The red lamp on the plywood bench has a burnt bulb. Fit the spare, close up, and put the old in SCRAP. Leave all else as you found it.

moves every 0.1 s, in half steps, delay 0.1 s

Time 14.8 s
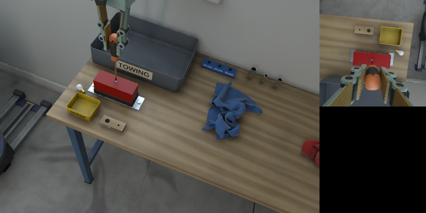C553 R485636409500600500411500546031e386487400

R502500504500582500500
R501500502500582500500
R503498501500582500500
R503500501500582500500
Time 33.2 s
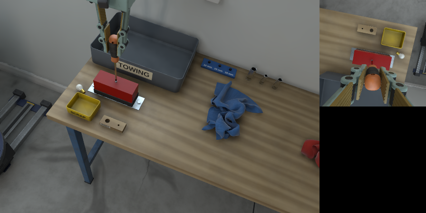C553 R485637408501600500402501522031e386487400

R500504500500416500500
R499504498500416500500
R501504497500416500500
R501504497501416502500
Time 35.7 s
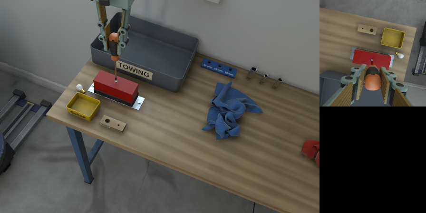C553 R485635409500600500407500536031e386487400

R503500501500582500500
R503500501500582500500
R503498501500582500500
R503500501500582500500
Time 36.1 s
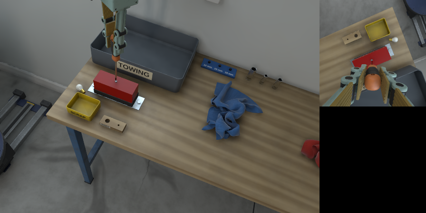C553 R486635409500600500444500583031e386487401

R503500501500582500500
R503500501500582500500
R503498501500582500500
R502500499500582500500
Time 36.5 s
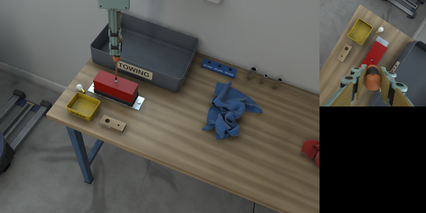C553 R486635409500600500501500600031e387488401

R502500499500582500500
R502500499500584500500
R502500499500586500500
R501500497500584500500
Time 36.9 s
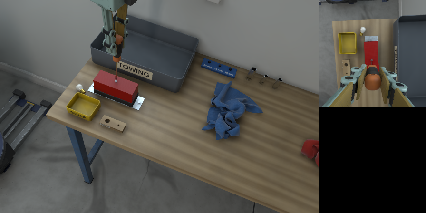C553 R487635409500600500558500582031e387488401

R501498497500584500500
R501498497500586500500
R501500497500586500500
R500500496499584498500
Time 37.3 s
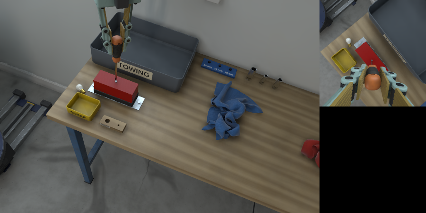C553 R487635408500600500595500532031e387488400

R500500496499586498500
R499498498500586500500
R499502498500574500500
R499510498500544500500
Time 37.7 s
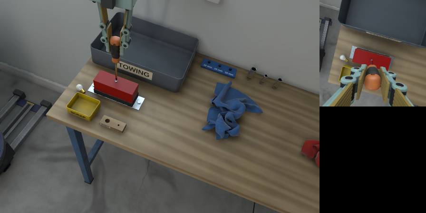C553 R487635408500600500596500470031e387488400

R500514500500504500500
R501510502500460500500
R501504502500428500500
R501504502500414500500
